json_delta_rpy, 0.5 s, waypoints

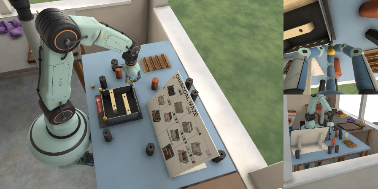R 334 161 110, 0 -1 -100, 70 72 0, 14, tips 0 -15 146, 14 8 145, -12 7 145. Base. Camera 225 -464 932, 14 53 -84, 97 -24 1

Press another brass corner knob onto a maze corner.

{"arm": {"position": {"x": -1.0, "y": -0.1, "z": -8.0}, "rotation": {"roll": -0.1, "pitch": 0.4, "yaw": -0.1}, "grip": 0.00, "thumb": {"thumb_x": 0.0, "thumb_y": 9.4, "thumb_z": -4.5}, "index": {"index_x": -10.5, "index_y": -7.3, "index_z": -6.0}, "middle": {"middle_x": 9.5, "middle_y": -5.7, "middle_z": -4.8}}, "base": {"forward": 0.0, "left": -0.1, "turn_left": 0.0}}
